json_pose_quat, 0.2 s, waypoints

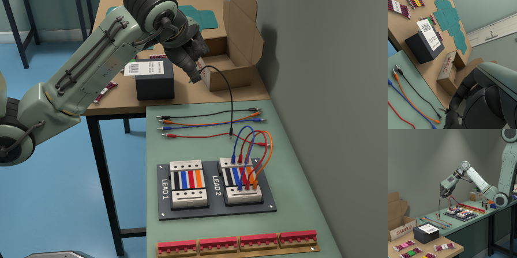R 495 194 195, 48 0 -88, -1 100 0, 0, tips 22 44 130, 25 65 131, 8 55 76, -13 51 68. Base. Camera 416 -525 633, 8 77 -64, 100 -9 1
{"arm": {"position": [0.495, 0.194, 0.195], "rotation": [0.246, -0.004, 0.969, 0.001], "gripper": 0.000, "thumb": [0.022, 0.044, 0.130], "index": [0.025, 0.065, 0.131], "middle": [0.008, 0.055, 0.076], "ring": [-0.013, 0.051, 0.068]}, "base": [0.000, 0.000, 0.000]}

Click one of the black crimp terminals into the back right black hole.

{"arm": {"position": [0.441, 0.149, 0.155], "rotation": [0.252, -0.051, 0.966, 0.034], "thumb": [0.024, 0.054, 0.124], "index": [0.027, 0.055, 0.125]}}
